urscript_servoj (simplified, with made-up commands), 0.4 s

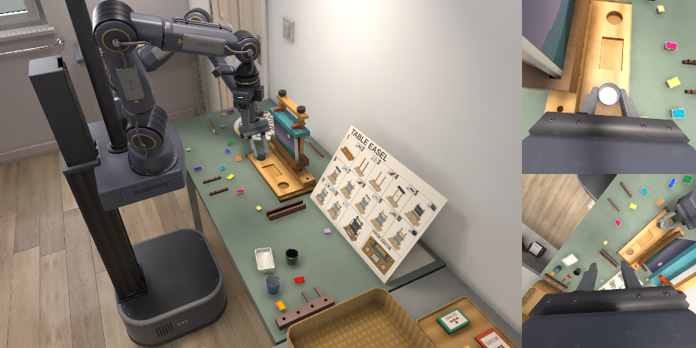R joints 24 -4 14 108 -19 74 35, 337 -334 333, 0 1 -100, 65 76 0, 43. L joints -27 67 -11 92 60 27 58, 465 -112 44, 1 -58 -82, -100 -1 0, 38. Torso joints 574. Base. Camera -22 -1257 911, 31 73 -62, 91 -41 -4
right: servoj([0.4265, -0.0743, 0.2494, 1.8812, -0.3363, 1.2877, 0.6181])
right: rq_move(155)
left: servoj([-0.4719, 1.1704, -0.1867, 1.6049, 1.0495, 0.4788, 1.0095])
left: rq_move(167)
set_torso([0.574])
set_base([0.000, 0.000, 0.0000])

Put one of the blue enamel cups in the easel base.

left: servoj([-0.4653, 1.1816, -0.1814, 1.5981, 1.0524, 0.4734, 1.0017])
left: rq_move(180)
set_base([0.000, 0.000, -0.0002])
